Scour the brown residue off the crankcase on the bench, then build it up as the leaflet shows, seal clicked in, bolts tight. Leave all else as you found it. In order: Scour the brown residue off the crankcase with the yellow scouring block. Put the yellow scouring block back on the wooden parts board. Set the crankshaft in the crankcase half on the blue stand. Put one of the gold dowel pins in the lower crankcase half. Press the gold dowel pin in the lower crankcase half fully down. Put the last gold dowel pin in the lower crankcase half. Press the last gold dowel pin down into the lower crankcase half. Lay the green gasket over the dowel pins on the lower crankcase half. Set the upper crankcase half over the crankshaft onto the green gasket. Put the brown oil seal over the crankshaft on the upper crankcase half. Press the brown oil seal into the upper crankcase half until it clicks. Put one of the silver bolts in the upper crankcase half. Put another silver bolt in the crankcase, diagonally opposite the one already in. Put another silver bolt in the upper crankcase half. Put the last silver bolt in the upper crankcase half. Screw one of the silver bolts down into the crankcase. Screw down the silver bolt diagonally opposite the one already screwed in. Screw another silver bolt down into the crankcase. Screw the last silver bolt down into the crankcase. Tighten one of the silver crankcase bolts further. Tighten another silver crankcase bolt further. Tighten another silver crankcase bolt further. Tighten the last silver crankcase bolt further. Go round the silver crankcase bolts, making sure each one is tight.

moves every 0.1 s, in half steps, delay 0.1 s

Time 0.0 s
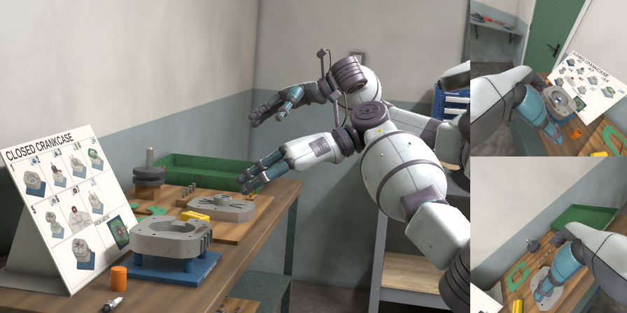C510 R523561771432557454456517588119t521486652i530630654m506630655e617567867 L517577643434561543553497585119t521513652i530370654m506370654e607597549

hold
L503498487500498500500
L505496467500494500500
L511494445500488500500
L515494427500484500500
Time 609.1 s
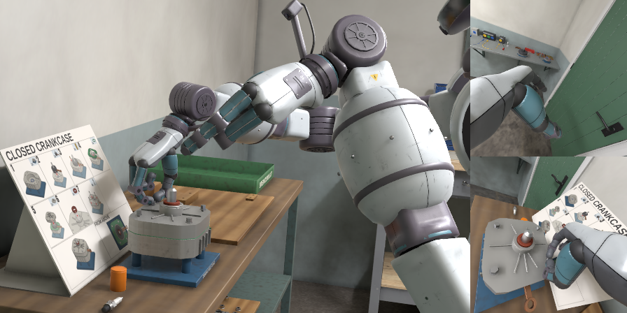C510 R458599656501600500420501441000t525546632i532569636m509554587e559565750 L490537503422561513514496599068t521502653i521382655m509446593e584596474

R503502501501594502500
R503504501502602499500m500500496
R503504501502610499500
R503502501503584501500
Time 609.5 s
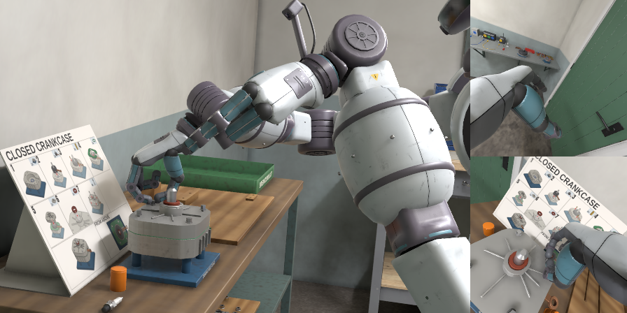C510 R459599656500600499400500502000t524546633i533569636m509554582e556567745 L490537503422561513514496599068t521502653i521382655m509446593e584595474

R500502500503542501500t503513493i497486491m500501498
hold
hold
Rm500502499
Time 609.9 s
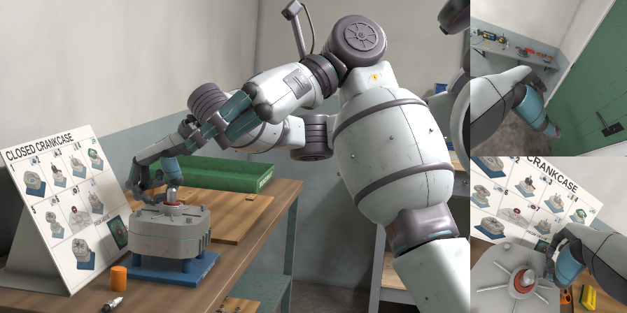C510 R459599656499600499408500539000t524545633i529569636m509554579e551569737 L490537503422561513514496599068t521502653i521382655m509446593e584595474

R500500500500500500500
hold
hold
hold
R502502503t502511495i501489494
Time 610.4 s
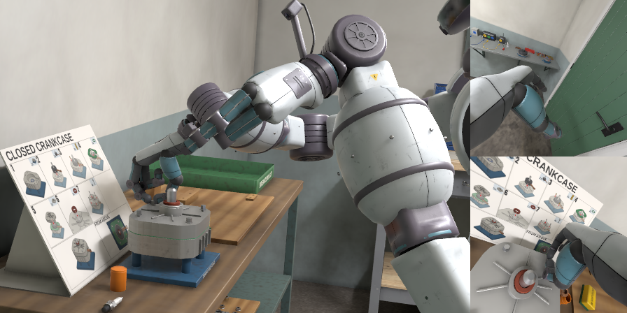C510 R459599656499600499408500539000t524545633i528569636m509556578e551569737 L490537503422561513514496599068t521502653i521382655m509446593e584596474

R500504504502502499500t501504498i500496498
Rt500499500i501500500
R502504503i501501500
R502504503500502500500t499499500i500502500
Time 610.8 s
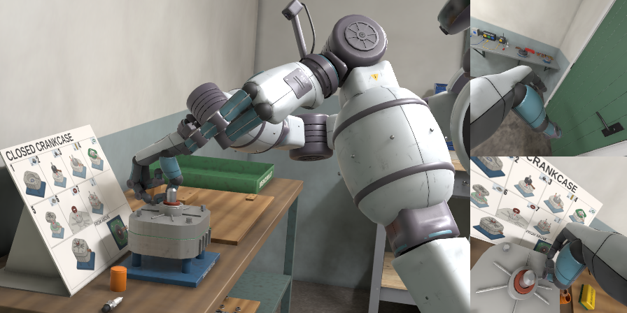C510 R459599656499600500408500540000t525544633i528569636m509556578e550569737 L490537503422561513514496599068t521502653i521382655m509446593e584595474

R501502502500496500500t500498500
R498502501500462500500t500496500i500503500
R497500499500424500500t500492500i499509499m500499504e535490554
R498500501500404500500t500494500i499510499m500498509
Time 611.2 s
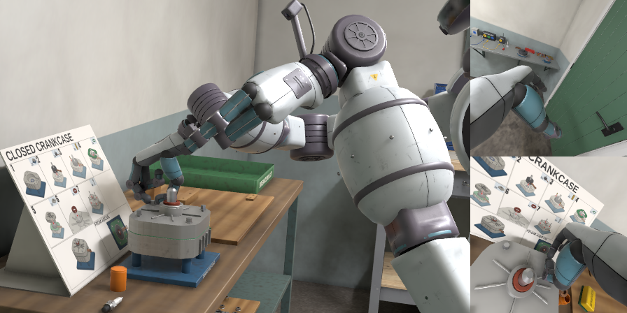C510 R459600656500600500405500532002t525542633i528572636m509556578e552569739 L490537503422561513514496599068t521502653i521382655m509446593e584596474

R498496501498400501500t499497500i498506499m500498509
R497498499498406501500t500501500i499501500m500499509e527480540
R496498497497412502500m500500506
R496498497497414499500e504482511
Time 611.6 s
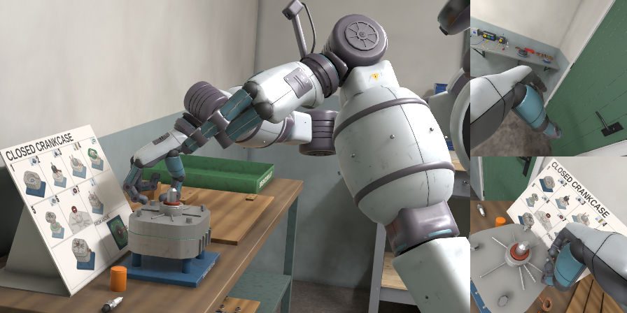C510 R459600656500600502406501466010t524537633i526580635m509554588e558566749 L490537503422561513514496599068t521502653i521382655m509446593e584596474

R497502499497416499500
R497498499497416499500m499500501
R499500498497414499500
R498498497497412499500m500500501
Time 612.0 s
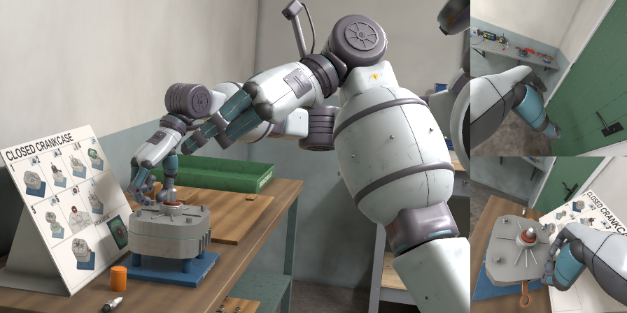C510 R458600656499600501440501420009t524538633i526579635m509554592e557564748 L490537503422561513514496599068t521502653i521382655m509446593e584596474

R497500495499408498500
R499498494499406498500i500499500e443486422
R499498494500434500500t499504500i500496500
R499498498502472499500i500495500
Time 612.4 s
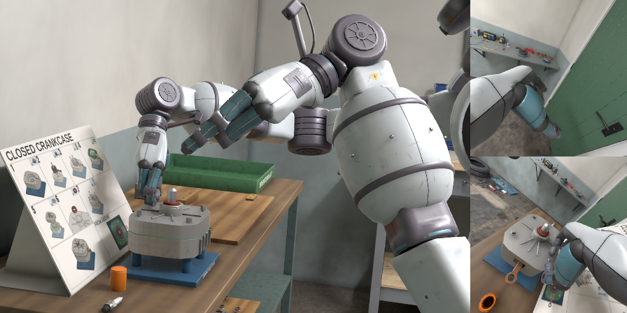C510 R458600656499600500499500400008t525538633i526579635m509554593e549564737 L490537503422561513513496599068t521502653i521382655m509446593e584595474

Rt500504500
Rt500503500i500495500
R500500500500502500500i500495500
R499500498500508500500t500502500i500501500
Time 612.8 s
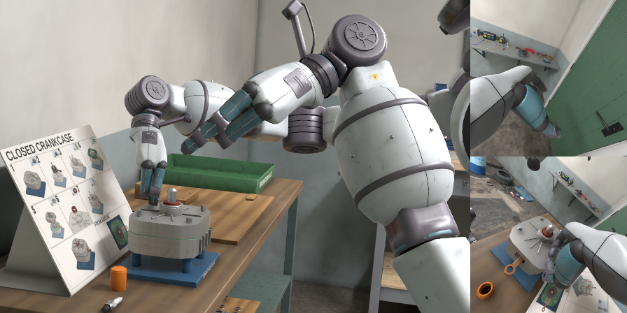C510 R458600655499600500512500401002t524542633i527575635m509554593e546563733 L490537503422561513514496599068t521502653i521382655m509446593e584595474

R498502501500538500500t500503501i500501500
R499502503500572500500t500504500i500502500
R501500506498590501500t500499500i500499500e552504572
R504498503498590501500t501502498i501496498m500500499
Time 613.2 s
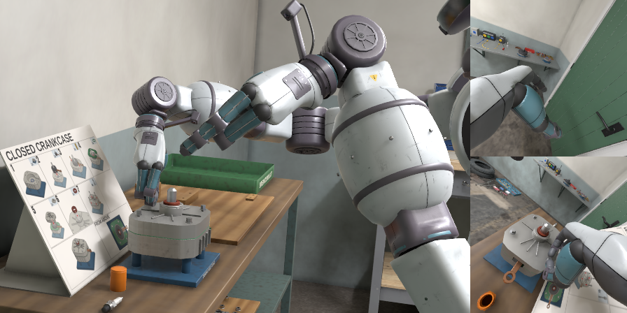C510 R457600655500600501487501401000t524545634i527574635m509554593e550564739 L490537503422561513514496599068t521502653i521382655m509446593e584596474

R503498501498586501500t502507496i502490496m500500496
R501500502498584501500t502513493i503485492e531508535
R502498503498584501500m500500496
R502500503499586503500t502513494i502487493m500500496
